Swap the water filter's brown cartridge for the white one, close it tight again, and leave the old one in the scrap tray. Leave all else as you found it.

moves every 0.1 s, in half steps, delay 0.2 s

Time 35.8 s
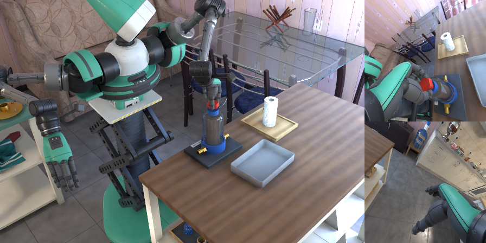C535 R404690453501600500544500410096t515488623i521606624m504606625r487607622l472604602e326644528 L522685537500600500464500407035t516477624i521428625m504426626r487434621l472432609e522607591

L498498499500528500500t500503500i500499500m500499500r500497500l500497500
L496500498498560499500t500503500i500499500m500498500r500497500l500497500
L496500498498592499500t500507500i500495500m500495500r500493500l500493500e502480537
L496500500500606500500t500508500i500491500m501492499r500488500l501490500
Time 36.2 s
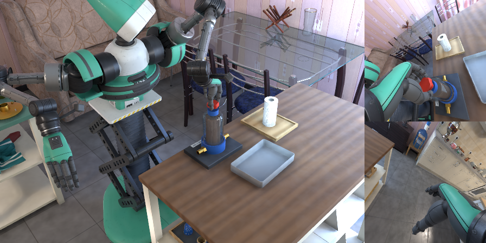C535 R404690453501600500544500410096t515488623i521606624m504606625r487607622l472604602e326644528 L522684537500600500453500412040t516479624i521425625m503424626r487432621l472430609e522607591

L495498502500608500500i500493500m501495499r500489500l501491500e536504561
L495500502500608500500i500498500m500499499l500493500e555522573
L497502501500606500500m500502500e564538582
L499500502498606499500
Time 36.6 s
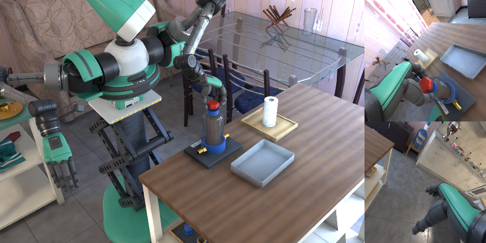C535 R403690453501600500544500410096t515488623i521606624m504606625r487607622l472604602e326644528 L521684536500600500406500466055t516486624i521417625m504417625r487421621l473420609e526605602

L498500504498606499500t499500500l500499500
L496500504500608500500e554576606
L496502504499608502500
L499502506499604502500
